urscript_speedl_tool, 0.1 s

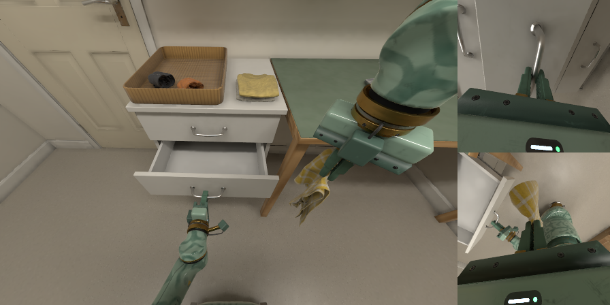R 189 242 155, 0 100 0, 77 0 -64, 3. L -93 577 258, 4 27 96, -2 96 -27, 11. Base. Head 0 50. Camera 1109, 0 77 64, 100 0 0

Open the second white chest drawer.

speedl(in_tool([0.000, 0.000, 0.000, 0.00, 0.00, 0.00]), a=5) # right
rq_move(243) # right
speedl(in_tool([0.000, 0.021, -0.074, 0.00, 0.00, 0.00]), a=5) # left
rq_move(255) # left
set_base([0.000, 0.000, 0.00])
set_head([0.00, 0.00])
